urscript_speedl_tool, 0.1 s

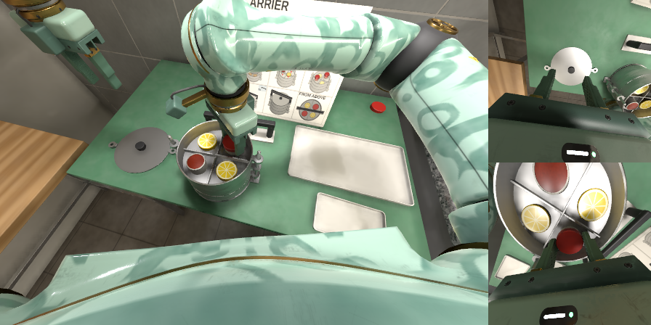R -26 314 220, 0 100 0, -55 0 83, 48. L -321 240 337, 0 100 0, 96 0 -29, 52. Base. Camera 435, 0 89 46, 100 0 0

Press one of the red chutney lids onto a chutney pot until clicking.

speedl(in_tool([0.000, 0.000, -0.048, -0.04, 0.00, -0.02]), a=5) # right
rq_move(121) # right
speedl(in_tool([0.000, 0.000, 0.000, 0.00, 0.00, 0.00]), a=5) # left
rq_move(134) # left
set_base([0.000, 0.000, 0.00])
